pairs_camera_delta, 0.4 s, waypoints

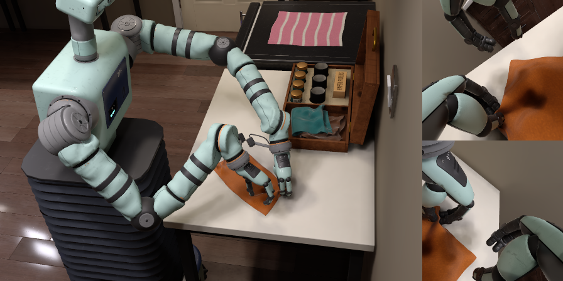R 134 154 1431, 10 78 62, 80 31 -51, 36, tips 12 15 104, 18 63 105, 3 64 105. L 208 145 1509, 10 78 62, -20 -60 78, 1, tips 14 -36 102, 18 -49 104, 4 -51 104. Base. Camera 1087, -10 -77 -62

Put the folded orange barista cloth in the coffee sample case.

R: position x=+22 y=+25 z=+37 rotation rx=-0.4 ry=-2.4 rz=-1.7 grip=+1 thumb thumb_x=+0 thumb_y=+0 thumb_z=+0 index index_x=+0 index_y=+0 index_z=+0 middle middle_x=+0 middle_y=+0 middle_z=+0 | L: position x=+0 y=+2 z=+2 rotation rx=+0.2 ry=-0.1 rz=+0.1 grip=-1 thumb thumb_x=+1 thumb_y=-8 thumb_z=-3 index index_x=-1 index_y=+8 index_z=-3 middle middle_x=+0 middle_y=+4 middle_z=-2 | base forward=+0 left=+0 turn_left=+0.0
